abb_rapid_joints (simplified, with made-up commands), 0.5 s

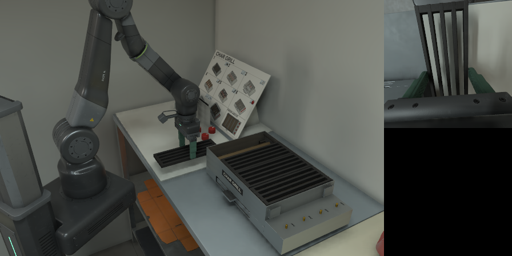R joints 24 29 110 0 41 6, 366 -209 935, -1 0 -100, 50 86 0, 80. Torso joints 485. Base. Camera -492 -814 1603, 72 49 -48, 55 -83 -2
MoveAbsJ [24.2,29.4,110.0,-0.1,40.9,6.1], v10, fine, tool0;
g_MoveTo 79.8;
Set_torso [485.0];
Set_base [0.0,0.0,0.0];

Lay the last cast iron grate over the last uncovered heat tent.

MoveAbsJ [29.6,23.2,97.7,0.1,58.4,0.5], v300, fine, tool0;
g_MoveTo 69.7;
Set_base [0.0,-0.1,0.0];
